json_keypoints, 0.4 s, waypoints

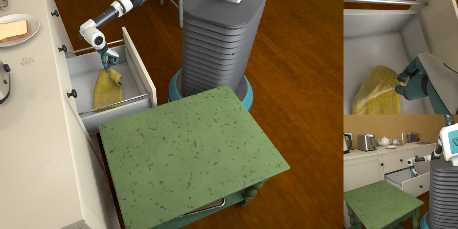R 396 -461 487, 34 4 -94, -94 4 -34, 0, tips 9 35 125, 17 49 125, 6 45 63, -10 43 56, -22 42 51. Camera 1096 311 1383, -53 -29 -80, -48 88 0
{"arm": {"points": [355.7, -465.6, 600.3, 405.7, -461.4, 490.8, 386.8, -460.6, 484.1], "thumb": [9.3, 35.0, 124.7], "index": [17.2, 49.2, 125.0], "middle": [6.3, 45.0, 62.9], "ring": [-9.7, 42.9, 55.7], "little": [-22.0, 41.7, 50.8]}}

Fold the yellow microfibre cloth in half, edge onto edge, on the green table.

{"arm": {"points": [354.5, -466.1, 599.1, 404.9, -461.7, 489.8, 386.1, -460.7, 483.0], "thumb": [15.6, 49.2, 120.5], "index": [19.7, 35.4, 119.1], "middle": [6.3, 44.5, 63.3], "ring": [-9.8, 42.5, 55.9], "little": [-21.4, 40.8, 51.5]}}
